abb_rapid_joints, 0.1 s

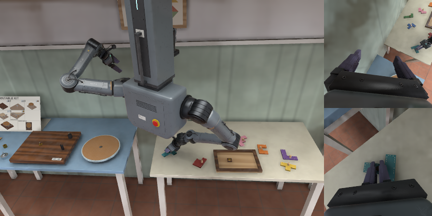R joints 34 24 -99 102 -21 -31 -143, 204 105 31, 0 62 -79, 100 0 0, 13. L joints 77 137 -41 125 -72 43 -121, 241 522 600, 61 -19 -77, -60 -75 -29, 94. Torso joints 772. Base. Camera -918 -750 1333, 66 51 -55, 58 -81 -6
T_ROB_R: MoveAbsJ [34.0,24.3,-98.8,102.3,-21.1,-31.4,-142.6], vmax, fine, tool0;
T_ROB_R: g_MoveTo 12.6;
T_ROB_L: MoveAbsJ [76.8,137.2,-41.0,124.7,-71.8,43.5,-120.8], vmax, fine, tool0;
T_ROB_L: g_MoveTo 94.0;
Set_torso [771.6];
Set_base [0.0,0.0,0.0];

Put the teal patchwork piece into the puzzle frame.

T_ROB_R: MoveAbsJ [34.7,25.2,-98.1,105.2,-22.5,-33.1,-140.8], vmax, fine, tool0;
T_ROB_R: g_MoveTo 0.1;
